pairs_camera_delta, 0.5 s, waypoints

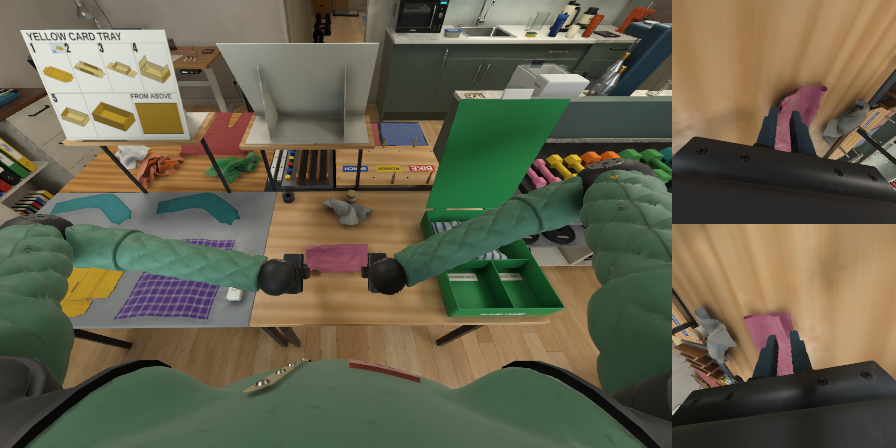R 115 153 750, -5 13 99, 0 99 -13, 18. L -107 156 748, 18 13 97, 1 -99 13, 18. Base. Head 0 52. Camera 763, 0 -61 -79

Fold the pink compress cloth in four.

R: position x=+79 y=-27 z=-6 rotation rx=-11.9 ry=+9.1 rz=+25.7 grip=+15 | L: position x=+62 y=-36 z=+1 rotation rx=-13.3 ry=-14.5 rz=-24.0 grip=+15 | base forward=+0 left=+0 turn_left=+0.0 | head pan=-0.1 tilt=-0.1
